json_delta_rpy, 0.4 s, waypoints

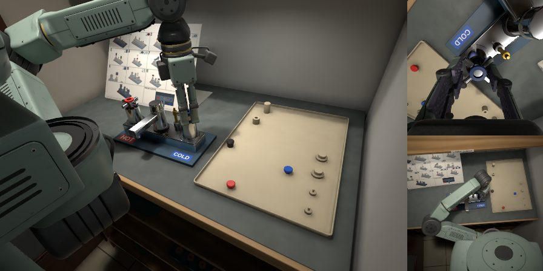R 535 64 120, 1 0 -100, 57 82 1, 41. Base. Camera 190 -288 403, 61 53 -59, 61 -79 -9

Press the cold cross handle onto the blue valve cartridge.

{"arm": {"position": {"x": -0.2, "y": -0.2, "z": 2.9}, "rotation": {"roll": -0.1, "pitch": 0.2, "yaw": 0.0}, "grip": 0.49}}
